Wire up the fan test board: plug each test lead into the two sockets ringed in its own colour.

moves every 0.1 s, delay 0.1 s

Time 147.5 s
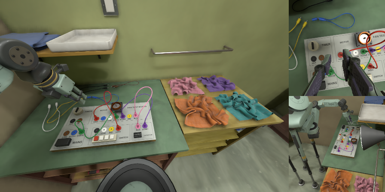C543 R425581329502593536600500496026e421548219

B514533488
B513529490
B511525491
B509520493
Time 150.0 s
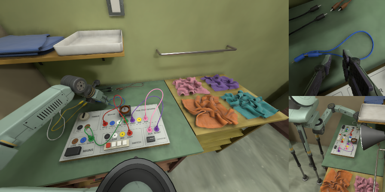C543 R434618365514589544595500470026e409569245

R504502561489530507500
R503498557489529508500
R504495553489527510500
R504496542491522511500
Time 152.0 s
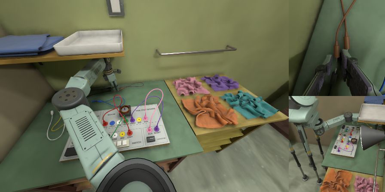C543 R442625405509599506554500416020e435569311

R513500508
R510500506
R505500504
hold
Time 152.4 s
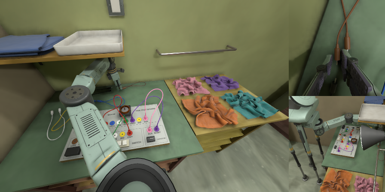C543 R447625409509599506554500416020e438569315

hold
hold
R500492500500500500506
R499485497
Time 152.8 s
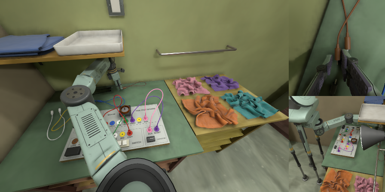C543 R447625409509599506554500416020e439569315

R497485486
R492491471
R488496458501500497500
R486498454503500495500
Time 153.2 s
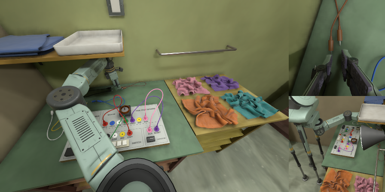C543 R445620401509599506554500416023e434566309

R482498472504500493500
R481497498504500493500
R486497520500500498500
R494499529497500504500
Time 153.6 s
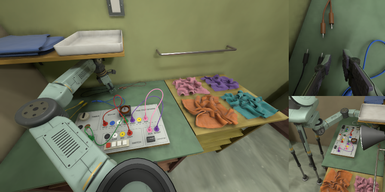C543 R438619393517598512554501416026e423567295

R499501525496500507500
R498504517496500507500
hold
R499501502499500502500
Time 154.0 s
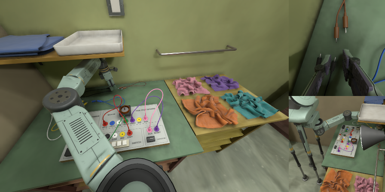C543 R437620402509599506554500416026e433567308

hold
R501500501
R501500501500500500494
R501502500
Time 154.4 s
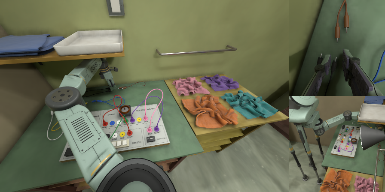C543 R437620402509599505554500416026e433567309

R501504500500501500500
R502506500
R502506500501501500500
R502506500
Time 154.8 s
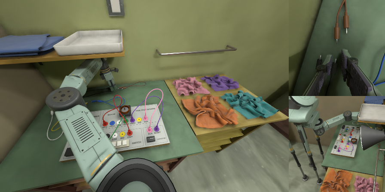C543 R438622402509599506553500415020e433567309

R502506501
R503506502
R503506502
R503505501
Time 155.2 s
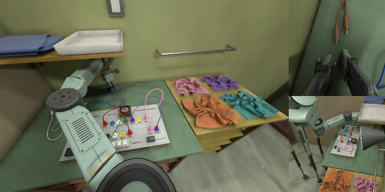C543 R439624403509599506552501415020e433569309

R503504501
R504502502
R504501503
R505500503
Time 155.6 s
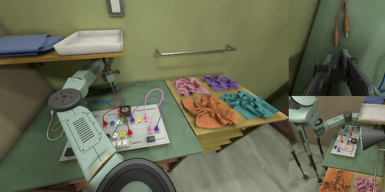C543 R440625404509599506552501415020e433569310

R505500503
R505500503
R505500503
R505500503
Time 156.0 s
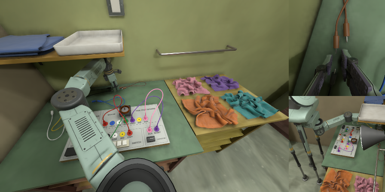C543 R442625405509599506552501415020e434569311

R505500503
R505500503
R505500503
R505500504
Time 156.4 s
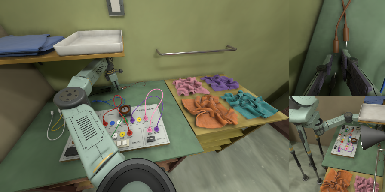C543 R444625406509599506552501415020e436569312

R505500504
R505500503
R505500503
R505500503
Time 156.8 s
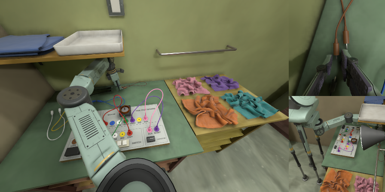C543 R447625408509599506552501415020e437569314

R506500503
R506500503
R505500503
R505500503
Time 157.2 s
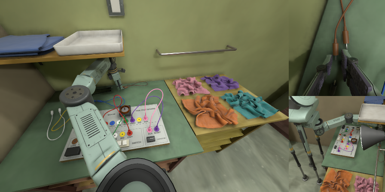C543 R449625409509599506552501415020e439569315

R505500503
R505500503
R505500503
R505500503
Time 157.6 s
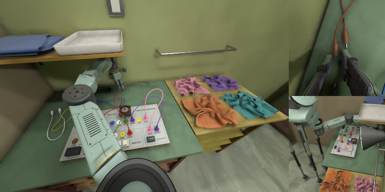C543 R451625410509599506552501415020e440569316

R506500504
R505500503
hold
hold
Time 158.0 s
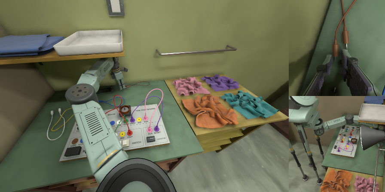C543 R453625411509599506552501415020e442570317

hold
hold
R499500501501500501497
R498499502503501502500
R498499502504500502500
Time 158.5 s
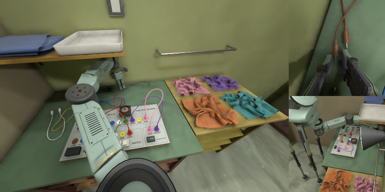C543 R453625411508599506552501415020e442569317

R499500502503500501500
R502500502502500501500
R504500503
R505500503
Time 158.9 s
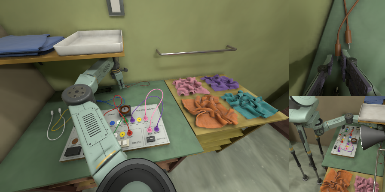C543 R453625412506599511552506415017e440569316

R506500503
hold
hold
hold
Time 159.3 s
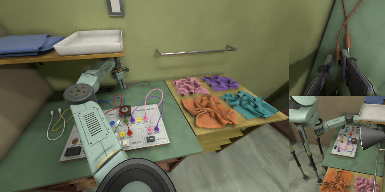C543 R454625413506599511552506415017e441569317

R501501500498500505500
R502502500496499509500
R503501500496499507500
R500501500
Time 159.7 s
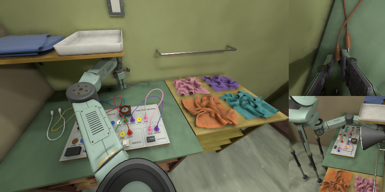C543 R455626413499600508552507415017e444568318

R499500500
hold
hold
hold
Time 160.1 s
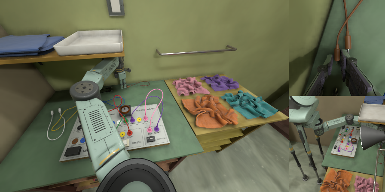C543 R455626413497600507552507415017e445568320

R500500500500500500493
hold
hold
hold
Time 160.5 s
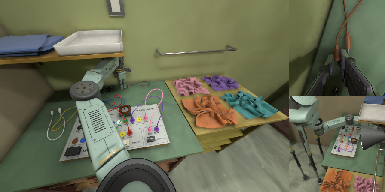C543 R455626413497600507552507415013e445567320

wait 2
R500497500
R500491500
R500488497500501500500
R500489490500503500500
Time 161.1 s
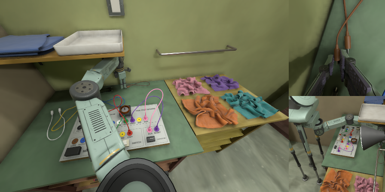C543 R455624413497600507552507415013e445567319

R499493481498505499500
R498497472497507499500
R499501467496509498500
R498506465496510498500
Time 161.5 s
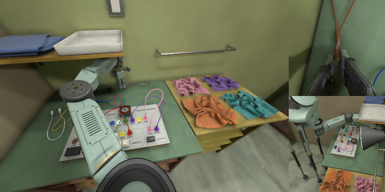C543 R455621406498600505547505412013e440564314

R499508472496508498500
R499510481497505499500
R500509490
R500507496
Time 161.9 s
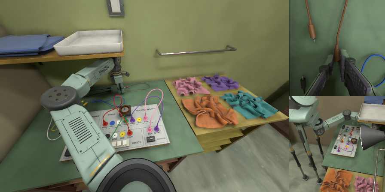C543 R454624395500600501537500407013e432565307

hold
hold
hold
R500500500500500500507
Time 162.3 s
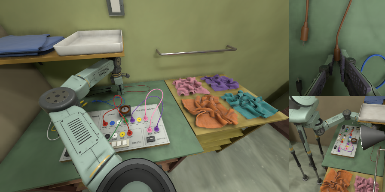C543 R454626394500600500536500407013e431565306

hold
hold
hold
R501500501
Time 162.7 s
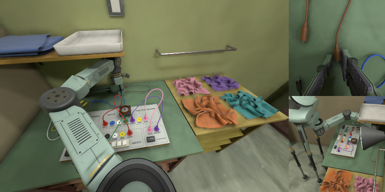C543 R454626394500600500536500407020e431565306

R505501503
R511501504
R513501505
R512500504
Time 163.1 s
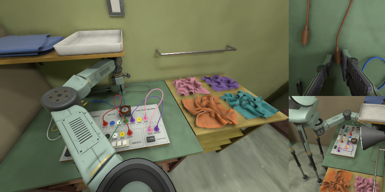C543 R457626395500600500536500407020e433565308

R507500503
hold
hold
hold
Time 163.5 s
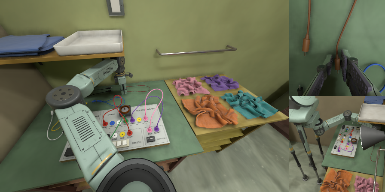C543 R460626396500600500536500407020e434565309

R500500500500500500492
hold
hold
hold
hold
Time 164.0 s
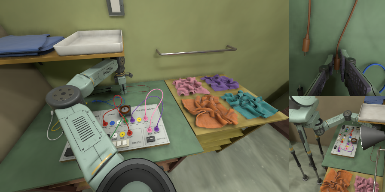C543 R460626396500600500536500407013e434565309

R500499500
R499495499500500498500
R499489497502501495500
R496486494504500491500
R491487491506499485500
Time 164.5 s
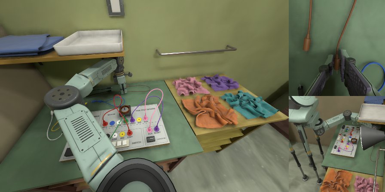C543 R459624395503600501536500407013e433565308

R484488486508498478500
R478487480510498473500
R472482472512497471500
R465478465513495470500
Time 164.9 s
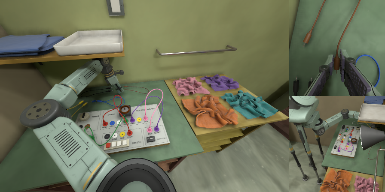C543 R454618390530595512538500407013e421571294

R463476459512495473500
R463476456511495476500
R465477452509496480500
R469479450507496484500
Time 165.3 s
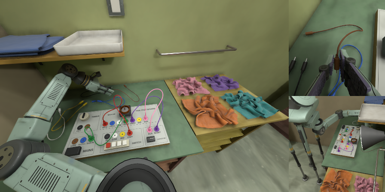C543 R439609374561573531545501410013e410587267

R473482447506496488500
R476484444505496490500
R482489442504498492500
R487495439502499495500
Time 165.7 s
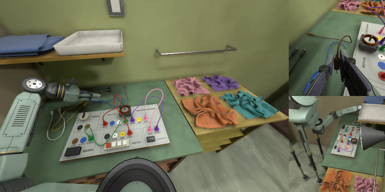C543 R428601352571557542551501414013e409596245

R493503440
R497511444e514514453
R500520456e514515464
R502527472e512517477
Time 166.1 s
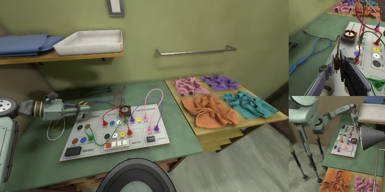C543 R424602325572553545552501415013e415605220

R502528487
R501524496
R500515499
hold
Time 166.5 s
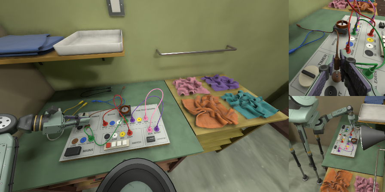C543 R425612320573553544551500414013e418611217

hold
hold
hold
R499503500
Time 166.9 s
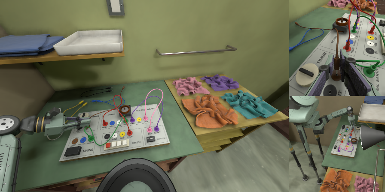C543 R425613320573553544551500414013e418611217

R499505499
R499506499
R500505499
R500504500
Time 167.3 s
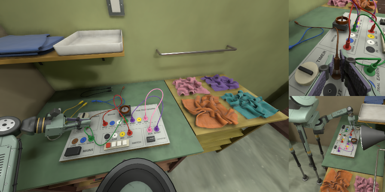C543 R424615320573553544551500414013e418612217

hold
R499500500498500504500
R498499499495500508500
R497498499493500512500
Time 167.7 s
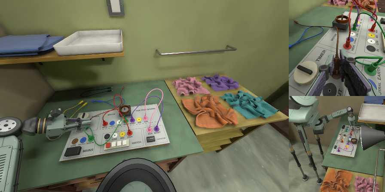C543 R424615320571556543551500414013e418609217

R497498498492500513500
R496498498491500514500
R496499498491500514500
R497500498492500513500
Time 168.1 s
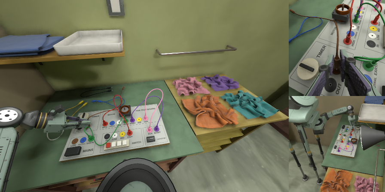C543 R423615319561571536551500414013e415601217

R497501499494500511500
R498501499
R499501500499500502500
hold
